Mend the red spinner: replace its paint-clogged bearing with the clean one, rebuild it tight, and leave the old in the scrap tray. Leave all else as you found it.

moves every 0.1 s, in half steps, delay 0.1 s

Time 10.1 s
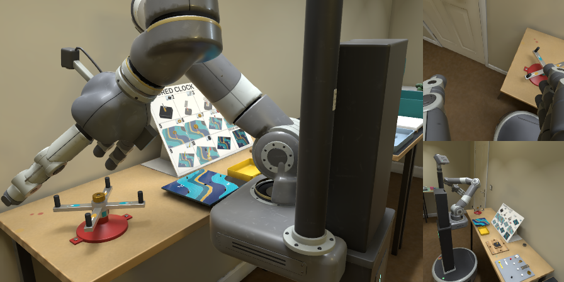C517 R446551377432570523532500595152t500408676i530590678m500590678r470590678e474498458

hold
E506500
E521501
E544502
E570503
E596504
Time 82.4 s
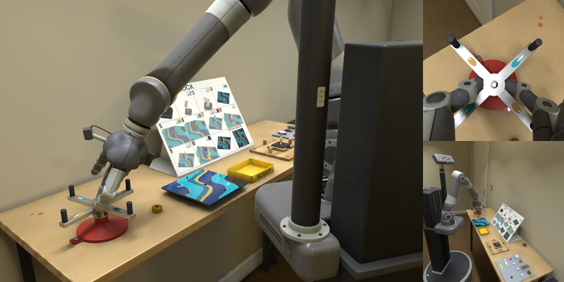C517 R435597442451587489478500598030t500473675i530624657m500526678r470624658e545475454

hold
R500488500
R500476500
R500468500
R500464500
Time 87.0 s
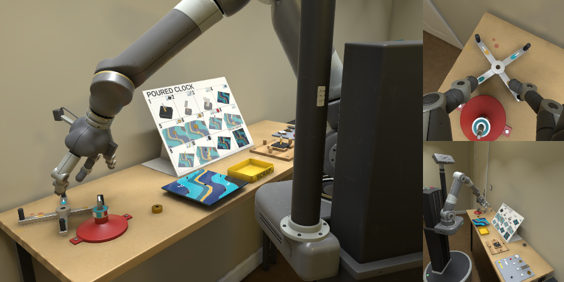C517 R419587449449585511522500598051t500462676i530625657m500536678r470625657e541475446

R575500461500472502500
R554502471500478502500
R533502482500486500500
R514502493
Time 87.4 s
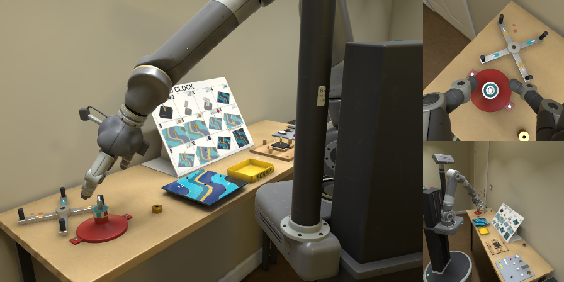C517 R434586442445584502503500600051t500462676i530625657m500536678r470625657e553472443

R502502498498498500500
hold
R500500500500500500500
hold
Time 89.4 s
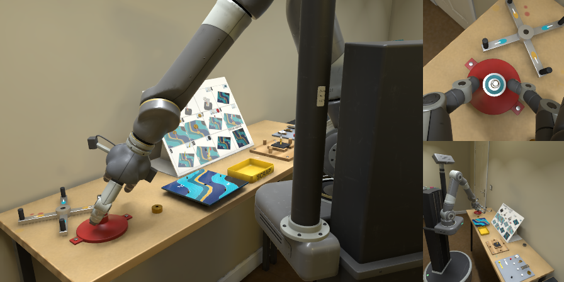C517 R435602441445584501502500600045t500465676i530624658m500533678r470625657e542474444

Rt500504500m500495500
Rt500504500m500495500
Rt500504500m500499500
Rt500504500m500501500
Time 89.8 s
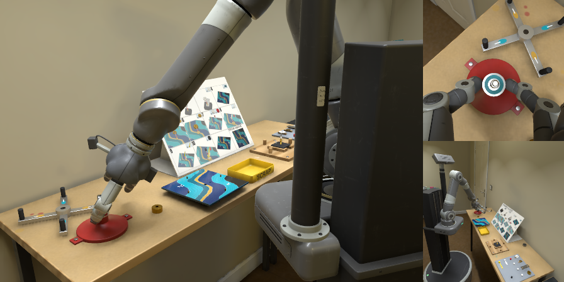C517 R435602441445584501502500600034t500470675i530625657m500528678r470625657e542474444

Rt500499500m500498499
Rt500504499i500498501m500489497r500497503
Rt500509497i500494505m500481494r500493506
Rt500513496i500493506m500478493r500493506
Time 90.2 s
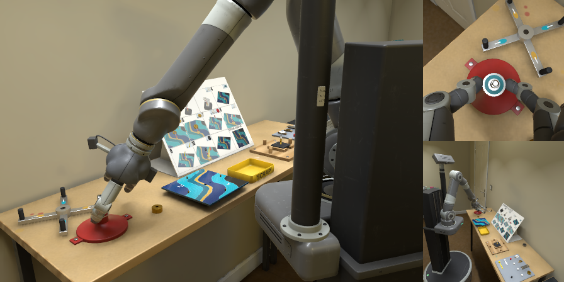C517 R435602441445584501502500600032t500471675i530623658m500527678r470623658e542474444

Ri500492506m500480493r500492506
Ri500492506m500479493r500492506
Ri500492506r500492506
Ri500492505r500492505
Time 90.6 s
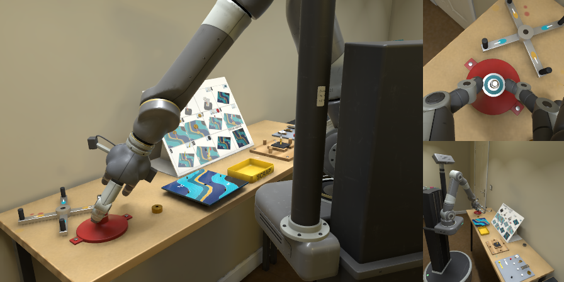C517 R435602441445584501502500600030t500472675i530613666m500526678r470613666e542474444

Ri500507495r500507495
Ri500508494r500508494
Ri500508494r500508494
Ri500507494r500507495
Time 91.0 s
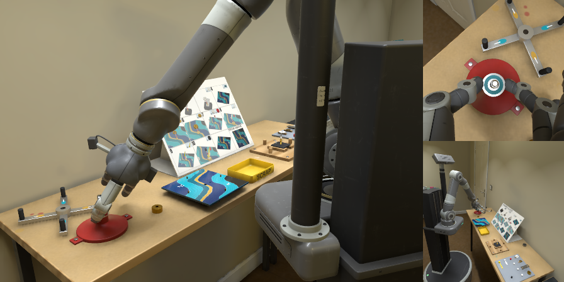C517 R435602441445584501502500600030t500472675i530617664m500526678r470616664e542474444

Ri500507494r500507494
Ri500507494r500507494
hold
hold
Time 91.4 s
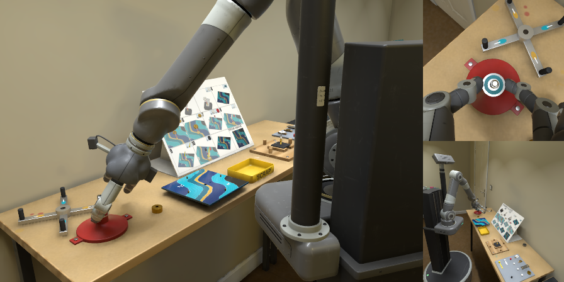C517 R435602441445584501501500600030t500472675i530624657m500526678r470624657e542474444

hold
hold
R500486500
R500472500
R500464500
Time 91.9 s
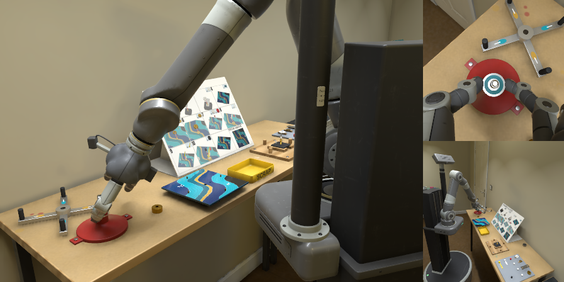C517 R434600441445584501501500600030t500472675i530626656m500526678r470625656e545474445

R500466500
R500466500
R502464500
R504462502
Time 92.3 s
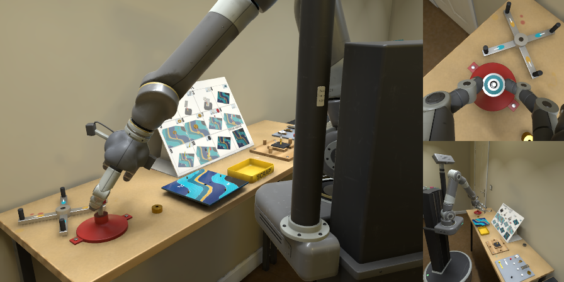C517 R435592441445584501501500600030t500472675i530626656m500526678r470625656e550472445

R509464509
R528472530500502498500
R547480551
R558490566498502500500
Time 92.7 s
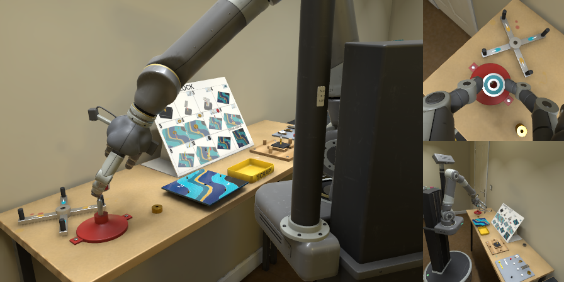C517 R439585446446584502502500600030t500472675i530626656m500526678r470625656e559470442

R565498572500504500500
R567500577500504500500
R571498577500504500500
R573500577
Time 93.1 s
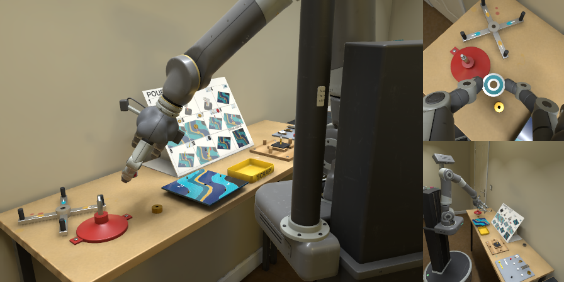C517 R454585462445584503505500600030t500472675i530626656m500526678r470625656e570469435

R573500575500504498500
R575500573500504498500
R579500573502504498500
R582500569
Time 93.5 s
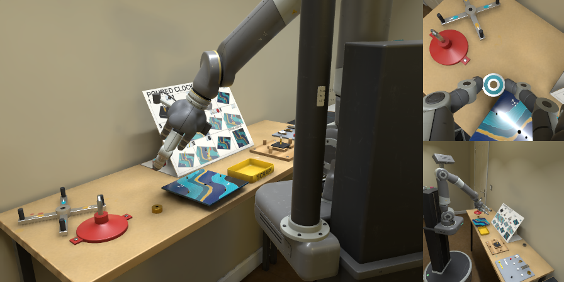C517 R468585477445584504508501600030t500472675i530626656m500526678r470625656e575470432

R582502567500504498500
R582502565500504498500
R586500564500504498500
R588500560
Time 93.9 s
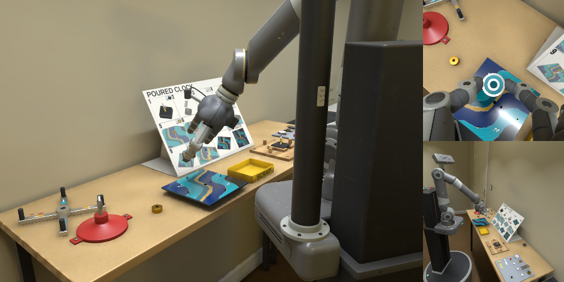C517 R489585493445584505511501599030t500472675i530626656m500526678r470625656e581470428

R588502558502504498500
R588502558
R590502558500504498500
R586508558
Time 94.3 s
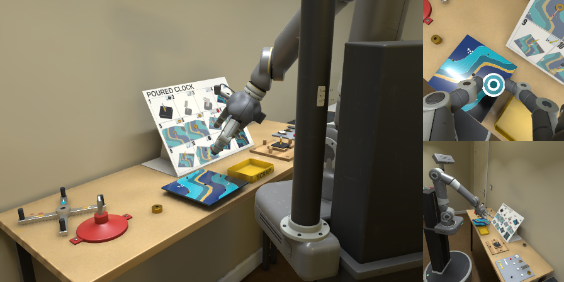C517 R509584506445583507514500599030t500472675i530626656m500526678r470625656e582470428

R579518553500502498500
R567534548500502496500
R557546542500504496500
R540544531
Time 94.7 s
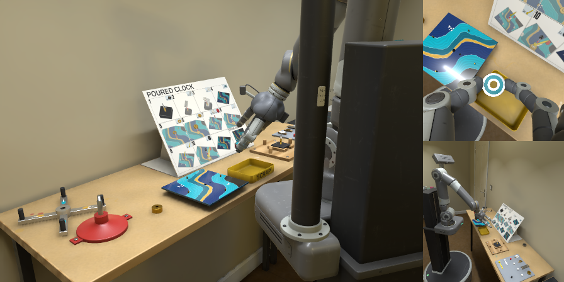C517 R526590517446584508515500599030t500472675i530626656m500526678r470625656e577469438

R525536518
R512520507
R502506502
hold
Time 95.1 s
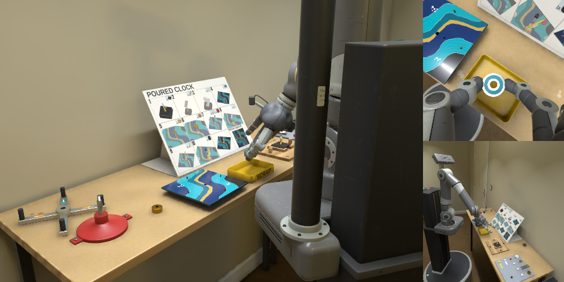C517 R531596521446584509516500599030t500472675i530626656m500526678r470625656e574470444

hold
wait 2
R500500498
hold
hold
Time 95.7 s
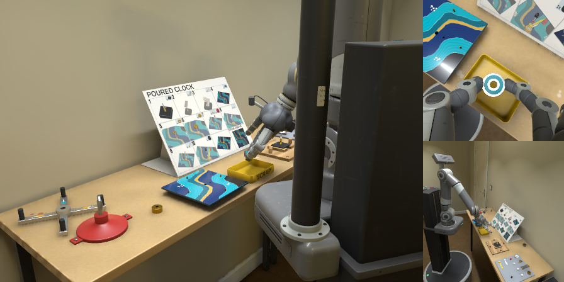C517 R531596521447584509516500599030t500472675i530626656m500526678r470625656e574470444

R496512500
R492526501500498502500
R492536501
R494538502
R496532500
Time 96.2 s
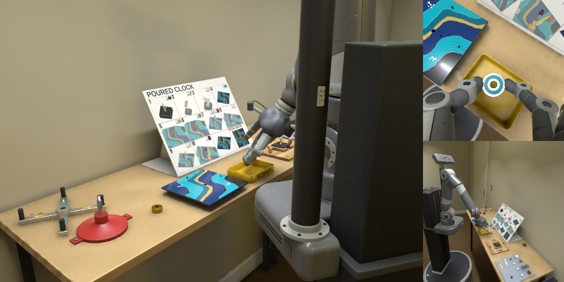C517 R529602521446584508515500599030t500472675i530626656m500526678r470625656e571470449

R498526500
R500524500
R502522500
hold
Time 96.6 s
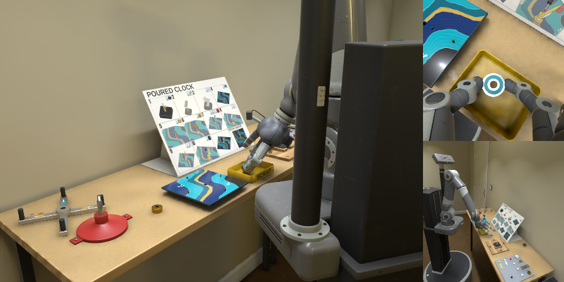C517 R529609521446584508515500599030t500472675i530626656m500526678r470625656e567471457

R500502500r500501499
hold
R500502500t500509497
Rt500507498m500484495
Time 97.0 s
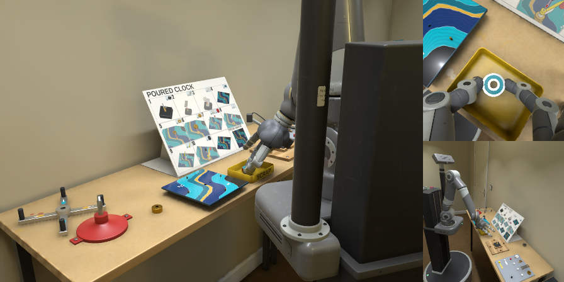C517 R529610521446584508516501599031t500472675i530626656m500526678r470626655e567471458

Rt500502500m500495499
R500500500t500499500m500501500
Rt500498500m500502500
Rt500497500m500503500
R498500498500498500500t500496500m500504500
Rt500494500m500505500r500499501
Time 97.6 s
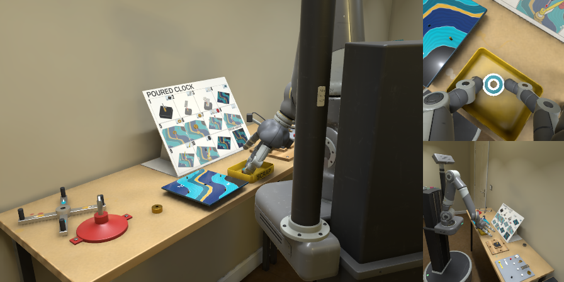C517 R529609521446584508515500599037t500469675i530626656m500529678r470626655e567471458

Rt500494501i500499501m500504500
Rm500504500
Rt500497501r500499501
Rt500497500m500501500
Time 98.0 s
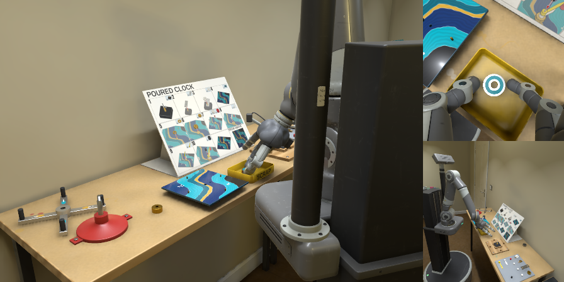C517 R529609521446584508515500599046t500465676i530625657m500534678r470625656e567471458

Rm500499500
Rt500498500
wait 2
R500486500
R502468500
R508446495500502500500t500501500m500501500
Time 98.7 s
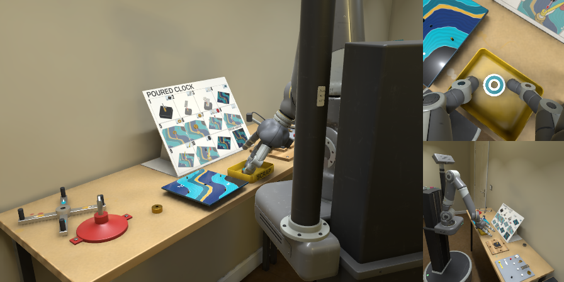C517 R529607521446584508515501599047t500463676i530625657m500533678r470625657e569471454

R514434495500504498500
R523438516500508498500
R529452546500512500500
R531476574498514500500
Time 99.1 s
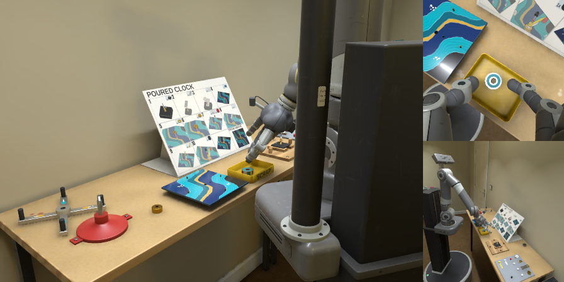C517 R533594523447584511520500598047t500463676i530625657m500534678r470625657e575470443

R530494590500516498500
R528500596500516498500
R528500596500516500500
R526500596500516500500
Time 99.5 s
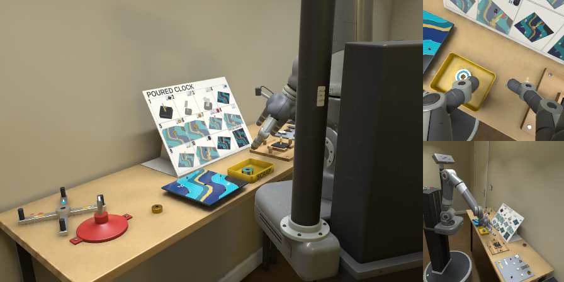C517 R540592543449585516531501595047t500464676i530625657m500534678r470625657e569471457

R522500598502516500500
R518500597502514500500
R516500597502512500500
R510500599502512500500e472530566
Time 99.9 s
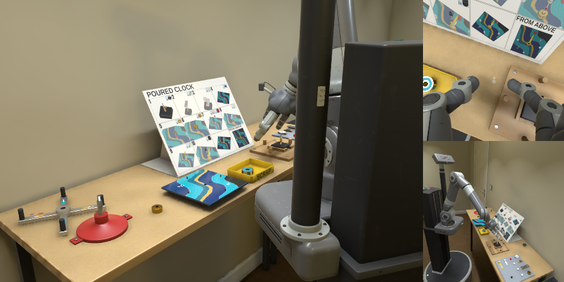C517 R545592565451585521541501591047t500464676i530625657m500534678r470625657e564476473

R508500599502512500500
R503500600502510500500
R505500601502510500500
R505500601504510500500
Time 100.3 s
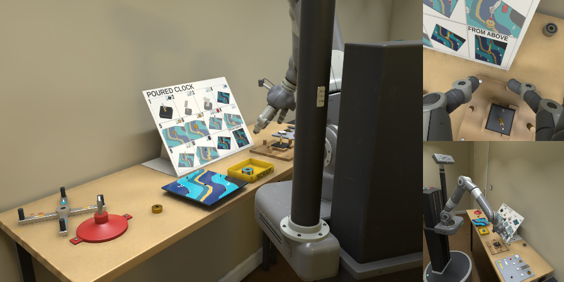C517 R547592587453585525548501588047t500464676i530625657m500534678r470625657e559485489

R503500600504510500500
R504500598502510502500
R505500601502512502500
R505498601504512500500
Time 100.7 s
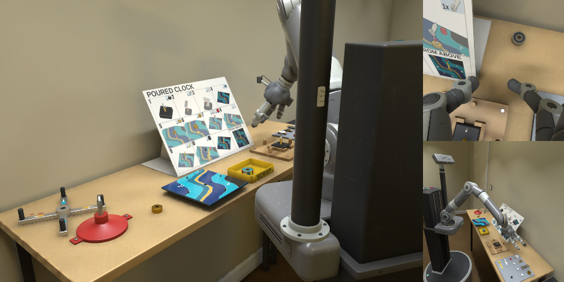C517 R548592610455585528554501584047t500464676i530625657m500534678r470625657e557497504

R504500598504510500500
R500506590504508500500
R501510582504506500500
R496510562504504502500
